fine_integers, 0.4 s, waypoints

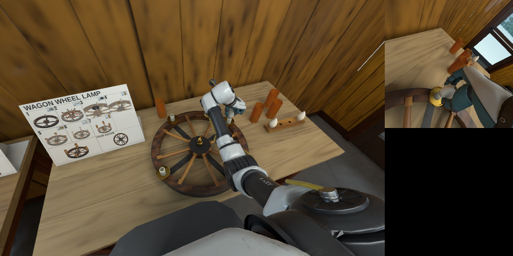R 529 -409 913, 4 1 -100, 17 -99 0, 26, tips 14 24 124, 24 65 126, 6 65 125, -9 41 57, -21 41 53. Base. Camera 67 -29 1503, 58 -21 -78, -34 -94 0
52902,-40933,91324,-31241,-2605,-636,2615,1425,2385,12443,2383,6544,12551,569,6455,12490,-937,4071,5731,-2147,4094,5274,0,0,0

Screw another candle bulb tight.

52833,-40858,91334,-29933,9232,-410,1149,1562,3995,12041,2268,5808,12350,552,5786,12242,-1035,4157,5666,-2145,4189,5104,7,-3,2
